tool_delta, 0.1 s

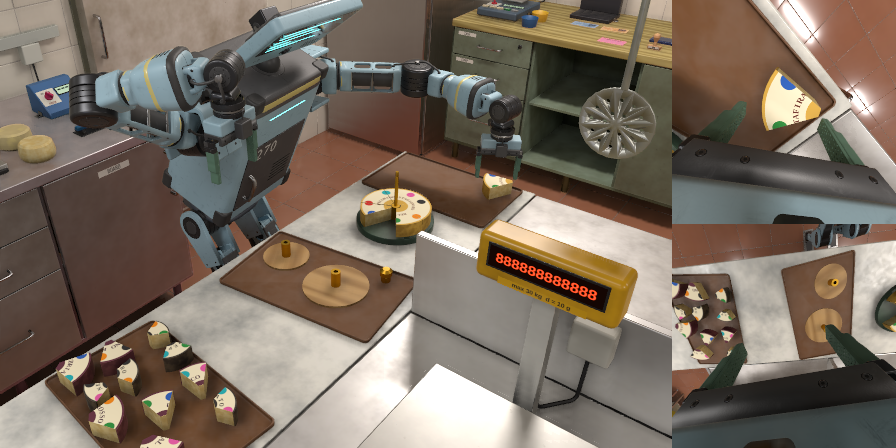R -220 639 1222, 0 100 0, 53 0 85, 110. L 474 931 1720, 0 100 -1, 99 0 -12, 100. Base. Camera 1003, 0 54 84, 100 1 0

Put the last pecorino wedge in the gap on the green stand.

R500500500 L508506504500501499500 B500500500
